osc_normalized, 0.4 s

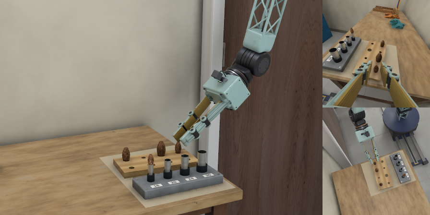R 671 -593 852, 78 5 -63, 6 -100 0, 31. Camera 1323 561 1311, -43 -86 -27, -90 44 1

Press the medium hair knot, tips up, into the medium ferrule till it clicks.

[0.068, 0.000, -0.112, 0.003, -0.031, 0.030, 0.64]
